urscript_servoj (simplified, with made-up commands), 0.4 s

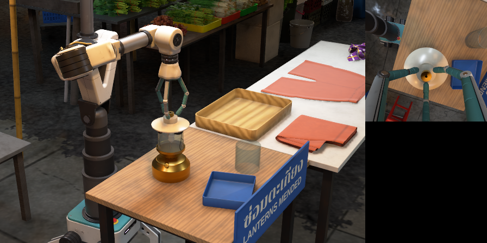R joints 122 51 -97 129 113 -91 95, 450 -161 262, -1 0 -100, 95 -32 -1, 42, tips 0 -28 200, 24 13 199, -24 13 199. Torso joints 326. Base. Camera 1296 -1847 1092, -39 82 -42, 90 43 0
servoj([2.1251, 0.8893, -1.7003, 2.2478, 1.9792, -1.5829, 1.6657])
rq_move(194)
set_thumb([0.000, -0.028, 0.200])
set_index([0.024, 0.013, 0.199])
set_middle([-0.024, 0.013, 0.199])
set_torso([0.326])
set_base([0.000, 0.000, 0.0000])

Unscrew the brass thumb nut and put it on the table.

servoj([2.1223, 0.8844, -1.6946, 2.2473, 1.9763, -1.5907, 1.6187])
rq_move(206)
set_thumb([0.000, -0.022, 0.200])
set_index([0.020, 0.011, 0.199])
set_middle([-0.020, 0.011, 0.199])
